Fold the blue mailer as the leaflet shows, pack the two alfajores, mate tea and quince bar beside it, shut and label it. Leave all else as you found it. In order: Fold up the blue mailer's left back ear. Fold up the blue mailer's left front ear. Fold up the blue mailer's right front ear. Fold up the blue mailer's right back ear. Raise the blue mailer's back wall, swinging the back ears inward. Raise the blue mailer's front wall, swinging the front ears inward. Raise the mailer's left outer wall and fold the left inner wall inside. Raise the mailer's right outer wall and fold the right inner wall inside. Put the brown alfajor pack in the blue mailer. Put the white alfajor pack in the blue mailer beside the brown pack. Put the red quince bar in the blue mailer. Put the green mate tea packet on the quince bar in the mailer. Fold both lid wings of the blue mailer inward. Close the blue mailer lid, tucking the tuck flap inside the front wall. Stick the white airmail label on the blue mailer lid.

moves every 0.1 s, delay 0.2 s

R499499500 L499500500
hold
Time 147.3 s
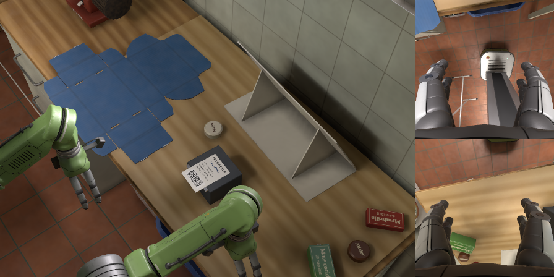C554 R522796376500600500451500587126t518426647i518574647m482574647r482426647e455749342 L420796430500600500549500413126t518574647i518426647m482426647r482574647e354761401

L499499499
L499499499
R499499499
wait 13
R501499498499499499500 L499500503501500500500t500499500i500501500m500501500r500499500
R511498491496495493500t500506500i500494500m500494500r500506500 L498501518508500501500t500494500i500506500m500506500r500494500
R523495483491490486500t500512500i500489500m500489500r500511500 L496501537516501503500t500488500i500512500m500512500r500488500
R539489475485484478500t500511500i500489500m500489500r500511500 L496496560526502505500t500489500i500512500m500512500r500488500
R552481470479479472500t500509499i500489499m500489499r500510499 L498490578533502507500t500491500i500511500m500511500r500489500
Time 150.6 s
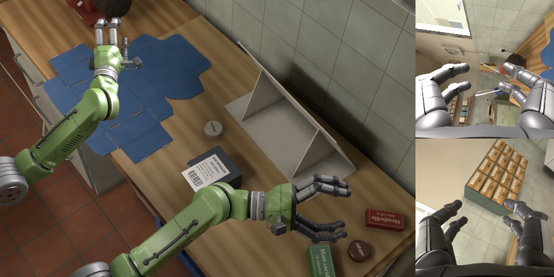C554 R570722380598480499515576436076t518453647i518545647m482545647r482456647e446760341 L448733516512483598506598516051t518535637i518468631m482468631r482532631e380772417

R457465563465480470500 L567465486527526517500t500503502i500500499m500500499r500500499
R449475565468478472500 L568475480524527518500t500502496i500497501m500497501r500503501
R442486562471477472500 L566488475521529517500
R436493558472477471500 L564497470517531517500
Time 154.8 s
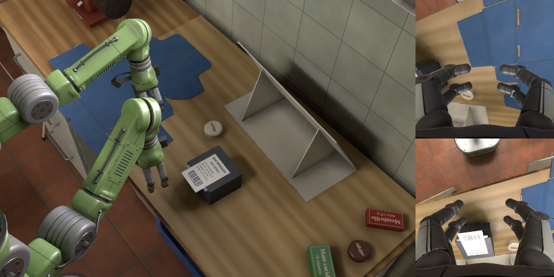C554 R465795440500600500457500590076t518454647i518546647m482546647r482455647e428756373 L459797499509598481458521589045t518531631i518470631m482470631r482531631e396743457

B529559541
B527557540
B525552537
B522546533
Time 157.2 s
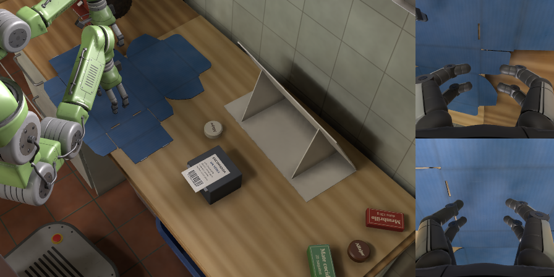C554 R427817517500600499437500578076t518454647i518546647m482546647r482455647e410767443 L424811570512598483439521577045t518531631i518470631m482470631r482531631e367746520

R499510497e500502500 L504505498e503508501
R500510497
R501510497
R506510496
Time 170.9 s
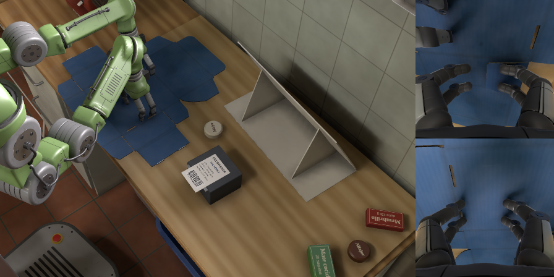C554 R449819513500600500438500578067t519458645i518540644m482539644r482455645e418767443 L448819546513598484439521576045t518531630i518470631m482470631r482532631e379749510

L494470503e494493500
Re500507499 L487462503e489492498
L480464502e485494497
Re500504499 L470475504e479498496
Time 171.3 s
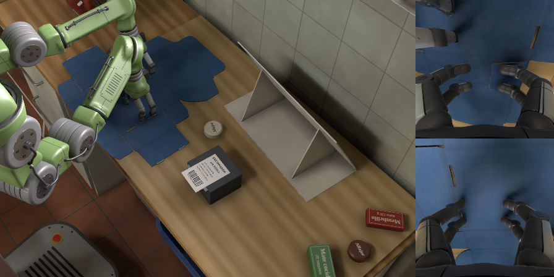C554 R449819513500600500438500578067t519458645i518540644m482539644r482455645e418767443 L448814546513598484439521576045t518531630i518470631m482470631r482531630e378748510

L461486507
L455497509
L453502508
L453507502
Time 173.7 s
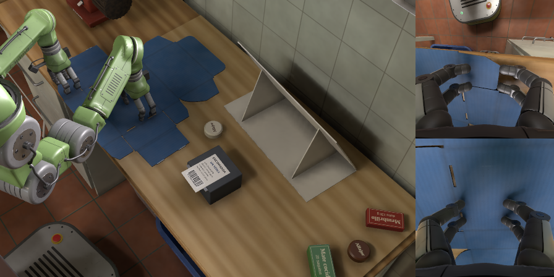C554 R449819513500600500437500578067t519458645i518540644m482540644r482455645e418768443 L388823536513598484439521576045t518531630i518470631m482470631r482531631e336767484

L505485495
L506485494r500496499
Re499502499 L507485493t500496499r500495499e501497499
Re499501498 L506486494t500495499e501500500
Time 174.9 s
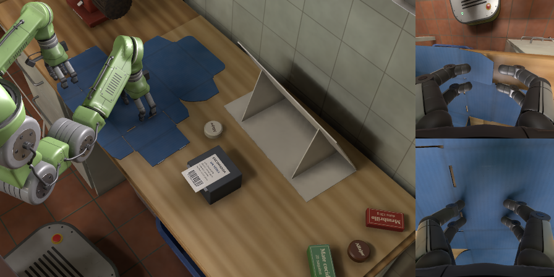C554 R449819513500600500437500578068t519457645i518541644m482540644r482455645e418767443 L386821539513598483439521576044t518530630i518470631m482470631r482530630e336768485

L508500490
hold
hold
L500500500
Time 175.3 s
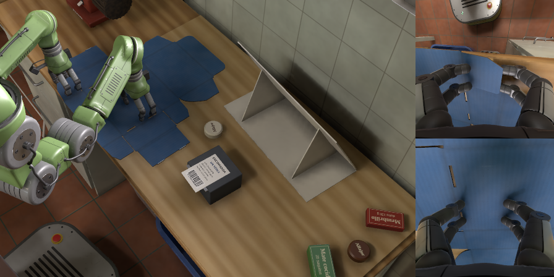C554 R449819512500600500437500578068t519457645i518541644m482540644r482455645e418767443 L389823535513598484439521576045t518531630i518470631m482470631r482531630e336768483

L501499499
L505496494
L510492488
L512486486
L512481485
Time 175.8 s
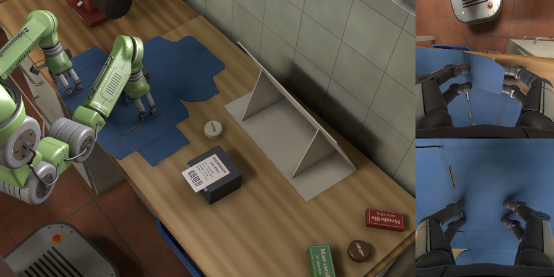C554 R449819513500600500437500578068t519457645i518541644m482540644r482455645e418767443 L389822534513598484439521576045t518531630i518470631m482470631r482531630e336768483

L514481483
L516483481r500499500
L518490478
L519497477r500499501
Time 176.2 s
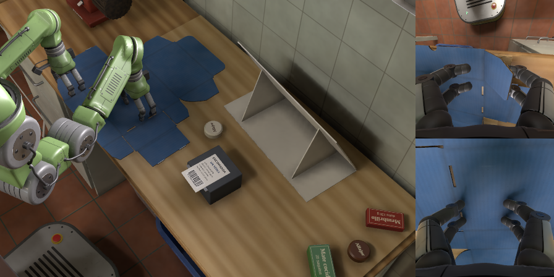C554 R449819513500600500437500578068t519457645i518541644m482540644r482454645e418767443 L395814527513598484438520576046t518531630i518470631m482470631r482532630e336764481

L519504478
L518511479t500499500
L515519482
L511522486r500498499
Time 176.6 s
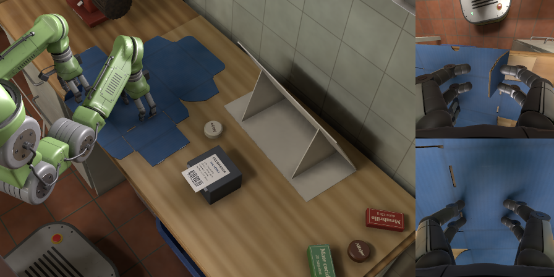C554 R449819513500600500437500578068t519457645i518541644m482540644r482455645e418767443 L402813518513598484438520576046t518532630i518470631m482470631r482532631e336764479

L506515492
L503506497
hold
Lt500500501
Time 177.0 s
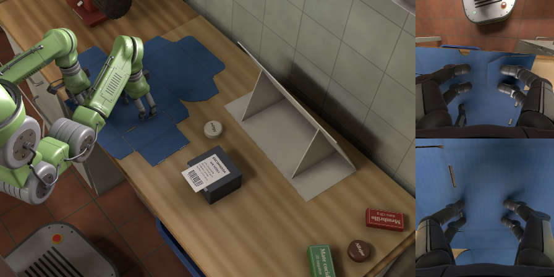C554 R449819513500600500437500578068t519457645i518541644m482540644r482454645e418767443 L407820512513598484438520576045t518531630i518470631m482470631r482530630e337767478

hold
hold
R490498499t500508500i500489500m500491500r500516499e496503496 L501489499t500504506i500495505m500495505r500505507
R482488498t500521497i500472494m500473495r500533493e492501495 L501476500t500510512i500489512m500489512r500513515e501493501
R482480494501500501500t500533491i500458484m500457485r500548483 L503468504t500514515i500488514m500488514r500515516e506495505
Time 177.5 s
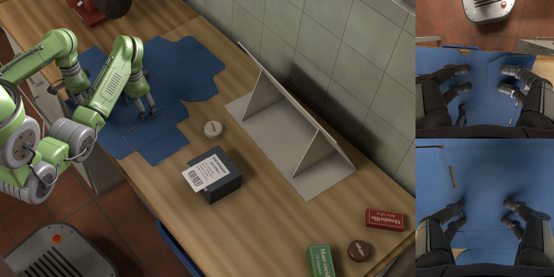C554 R449819512500600500437500578068t518457645i518541644m482540644r482455645e418767443 L407820512513598485438520576046t518531630i518469631m482469631r482531630e337767478

R486478486503500502500t500525491m500466485r500535485e497497494 L506469508t500515510i500483510m500483510r500522512e512493510
R496481473506500505500t500483499i500522500m500523500r500477500e498502492 L512472516t500515505i500483505m500483505r500525505e520490516
R506487460509500508500t500477498i500529500m500528498r500472498 L518478522t500516501i500481502m500481502r500518500
R509494459510500507500t500485492i500525498m500522495r500477496 L521488521503500502500t500514500r500508498
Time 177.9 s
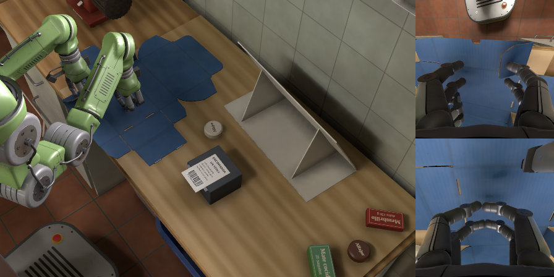C554 R442812509498600503437496578000t519488638i518502631m482506635r482494634e415767439 L410808515513598484439521576080t518548646i518452646m482452646r482553648e339764480

R505498475505500504500t500503490i500505494m500503492r500497493 L513496511r500500499
Rt500502494i500502497m500501496r500499497 Lr500499499
Rr500499499
hold
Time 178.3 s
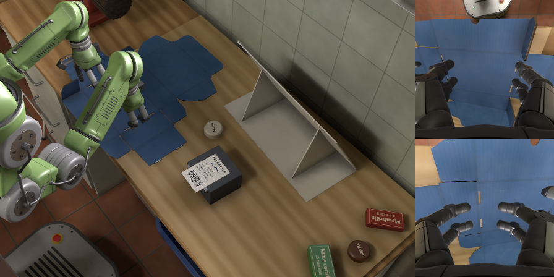C554 R445809496490599513438483577042t519471631i518529631m482529631r482471631e413771425 L416803522511598486438518577112t518564647i518436647m482436647r482564647e348760487

hold
R495504469502500502500 L518508511507500506500
R491508441504500503500 L535518520513500511500
R489511436 L533527514511500509500
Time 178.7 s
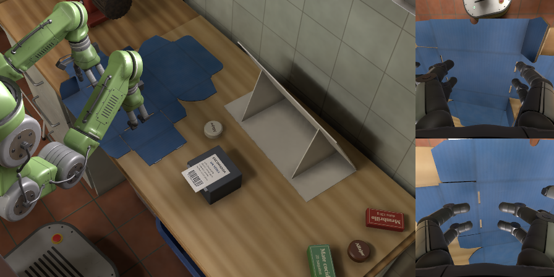C554 R444809496490599513438484577046t519469631i518531631m482531631r482469631e413771426 L416804523511599487438517577112t518564647i518436647m482436647r482564647e348760487

R489510449501500501500 L519533503506500503500
R491507470 L507528499
L500518500
L498512501
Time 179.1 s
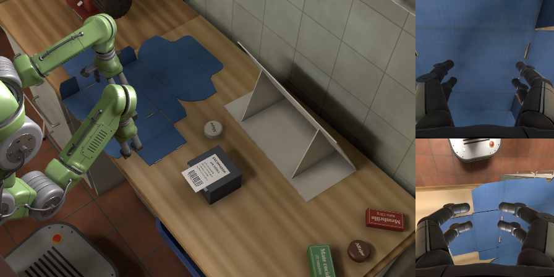C554 R440814472487598517439479576046t519469631i518531631m482531631r482469631e401774406 L428816528499600499437500578112t518564647i518436647m482436647r482564646e361762491

L499511501
L499513499
L499517499
hold
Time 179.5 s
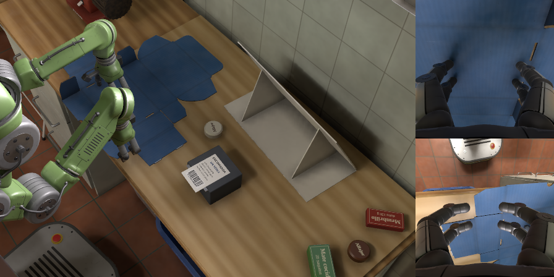C554 R439814471487598516439479576046t519469631i518531631m482531631r482469631e400774405 L428819528501600500437500578112t519564647i518436647m482436647r482564646e361765491

hold
L498518500r500498501
Lt499498500
hold
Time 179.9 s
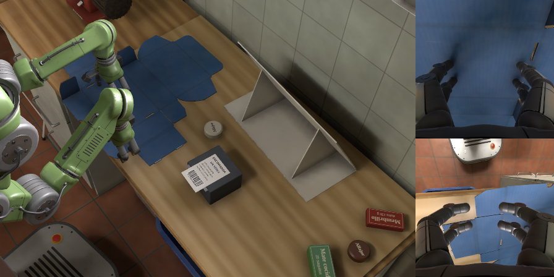C554 R439814471488598517439479576046t519469631i518531631m482531631r482469631e400774405 L428819528501600500437500578113t519565646i518436646m482437647r482565646e361765491

Lt499498501
R502501503 Lr500498501
R503502504
R503502504
Lm500499500r500497502
R502501503
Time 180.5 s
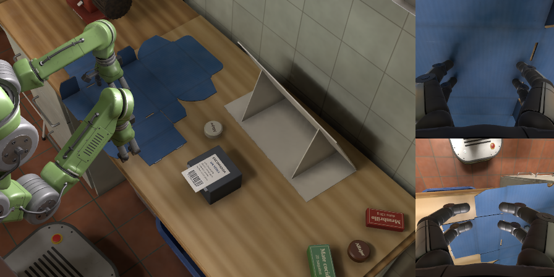C554 R439814471487598517439479576046t519469631i518531631m482531631r482469631e400774405 L428819528501600501437500578113t519565646i518436646m482436647r482565646e361765491

Lt499498501
hold
R501506502 L499518499i500501501r500497501
R501515502499500501500 Lt499497501
R502521502
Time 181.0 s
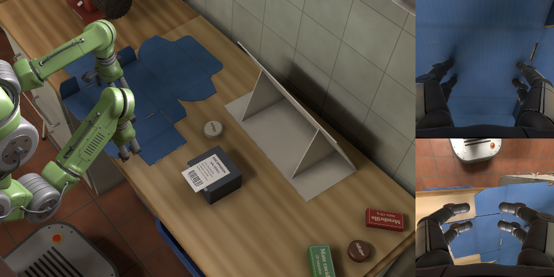C554 R439814472488598517439479576046t519469631i518531631m482531631r482469631e400775405 L428819528501600501437500578113t519564647i518436646m482436647r482564647e361765491

R502521502
R500515504 Li500501502
R498507507
R496503508
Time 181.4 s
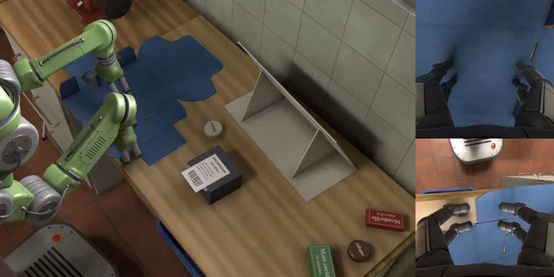C554 R439821472487598516439479576046t519469631i518531631m482531631r482469631e400777405 L428819528501600501437500578113t519564647i518436646m482436647r482565647e361765491

R495503508 Lr500496501
R496502507 Lm500501500
Li500501501
R499503504 Lt498496501
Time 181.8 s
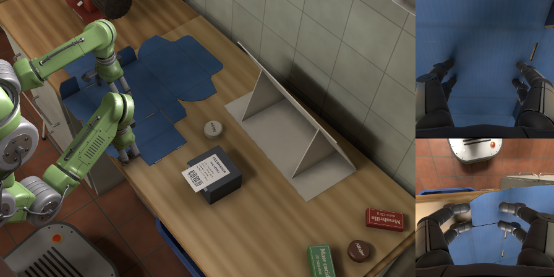C554 R438822474487598516439480576046t519469630i518531631m482531631r482469630e400778405 L428819528501600500437500578112t519564647i518436647m482435647r482565647e361765491

hold
Rt500503500 Lr500495501
hold
R499503505t500504500r500502500 Lt499496501
R498499505r500503500
R498493506t500505500 Li500501500
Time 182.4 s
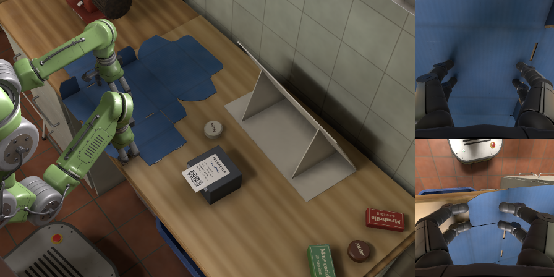C554 R437822474488598515438480576048t519467631i518531631m482531631r482467631e401778405 L428819528501600500437500578112t518565647i518436647m482436647r482565646e362765491

R497488507r500504500e502498503 Lr500494502
R496485508t500507499e503497504 Lt500495501
R495485510t500508498r500506499 Li500500501
R494485511
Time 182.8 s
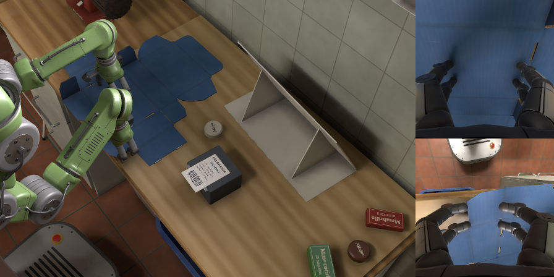C554 R437819475487598515439480576050t519465632i518531631m482531631r482466632e401777406 L428819528501600500437500578113t518565646i518436646m482436647r482565646e362765491

R498489507t500510497r500507498 Lt500494501r500493502
R505496497r500507498 Lm500499500
R510505491 Lt500494501r500493502
R511514490t500501499r500499500 Lr500493502
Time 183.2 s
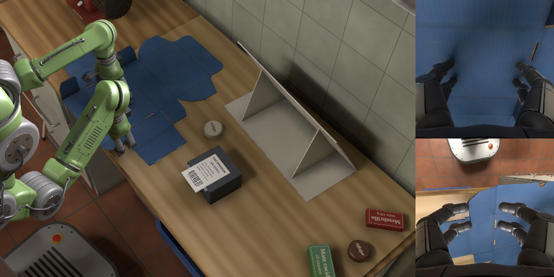C554 R436813475487598516439480576043t519472630i518531631m482531631r482471630e402774407 L428819528501600501437500578113t518564646i518436646m482436647r482565646e361765491

R509520493t500496501r500497501
R505524497t500495501 Lm500501500
R500521504t500496501
R493511512r500499500 Li500502501
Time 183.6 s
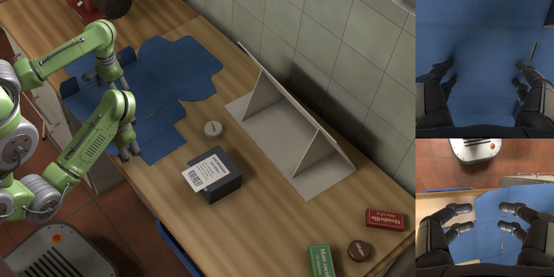C554 R439819472487598516439479576043t519472630i518531631m482531631r482471630e401776406 L428819529501600501437500578113t518563646i518435646m482435646r482564647e361765491

R491502513
R495502508
Rr500499501 Lt501496502i500503502
Rt500499501 Lm500501501
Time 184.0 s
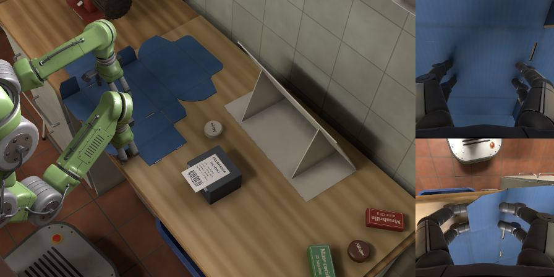C554 R436822475487598516439480576046t519469630i518531631m482531631r482470630e401778405 L428819529501600501437500578113t518563646i518435646m482436646r482564647e361765491

hold
R499500505
R494496511 Li500503501
R491490515 Lm500500499r500495501
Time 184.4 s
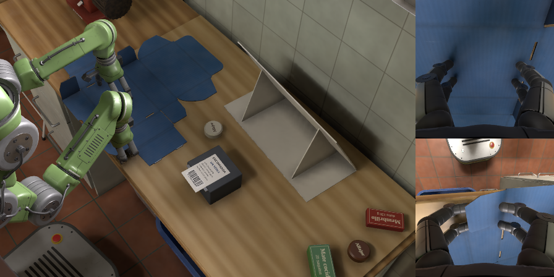C554 R436822475487598516439480576046t519469630i518531631m482531631r482469630e401778406 L428819529501600501438500578112t519564647i518436647m482436647r482563647e362765491

R490483516
R489481517
R487482520t500501499r500501499 Lt500495500
R485487523
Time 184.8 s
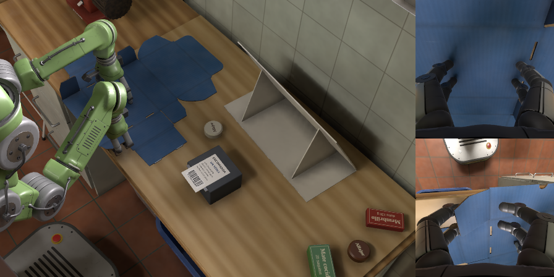C554 R432817481487598516439480576047t519468631i518531631m482531631r482468631e402777407 L428819529500600501438500578112t519564647i518436646m482436646r482564647e362765491

R483494525
R483502525
R483509524t500501500r500502500e502506513 Li500504502e497506498
R485516521t500502500r500501500 Lt499496501
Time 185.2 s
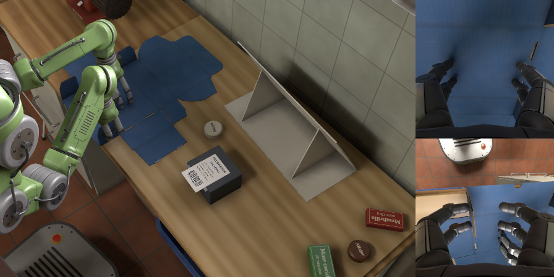C554 R425812490487598516439480576047t519468631i518531631m482531631r482468631e404774412 L428819529501600501438500578112t519564646i518435646m482436646r482563646e361765491

R488522518 Lr500496502
R493519512
R497511506t500499500
R502495501t500499500 Li500504502
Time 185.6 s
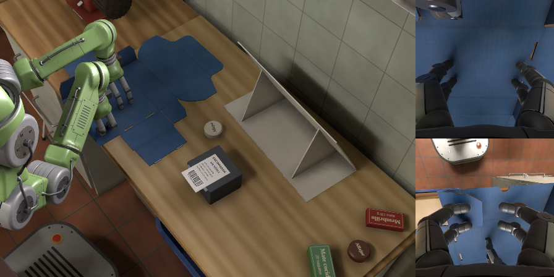C554 R418820498487598515439480576045t519470631i518531631m482531631r482469630e405777418 L428819529501600501438500578112t518564646i518435646m482436646r482564646e361765491

R505479498r500500501 Lt500496502i500504502
R511466498
R517462500
R526470499
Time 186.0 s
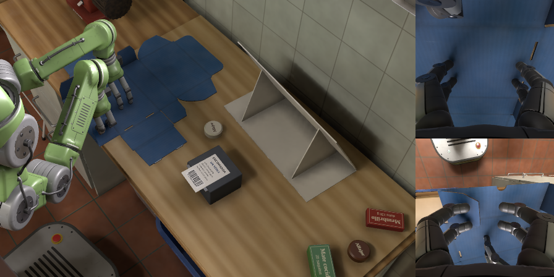C554 R420812497487598516439479576046t519469631i518531631m482531631r482469631e405774418 L428819529501600501438500578112t518564647i518436647m482436646r482564647e361765491

R536482497
R544493494
R547500493
R548505497 Lt500497500r500496501
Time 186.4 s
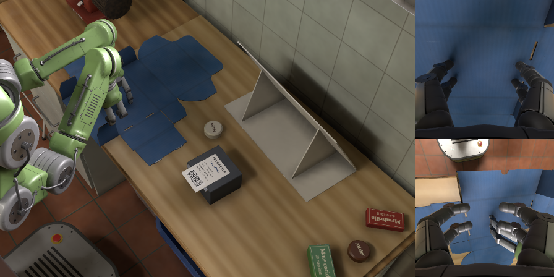C554 R431803496487598516439479576046t519469631i518531631m482531631r482469631e408769421 L428819529501600501438500578112t518564647i518436647m482436646r482564647e362764491

R547509503
R547512509 Li500505502
R547514512
R536512511
